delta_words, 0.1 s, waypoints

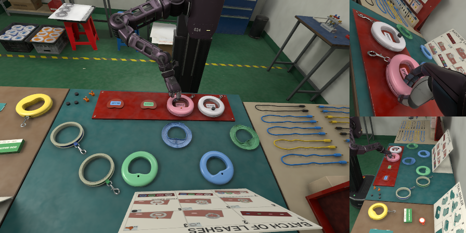R 57 612 633, 0 100 -4, 59 -3 -81, 23, tips 13 20 104, 20 55 106, 6 56 105, -9 36 47, -18 36 42. Base. Camera 648, 8 77 63, 100 -10 0

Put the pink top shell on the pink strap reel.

R right 0 open 7t500495500i500504500m500505500r500500500l500500500 B499500500
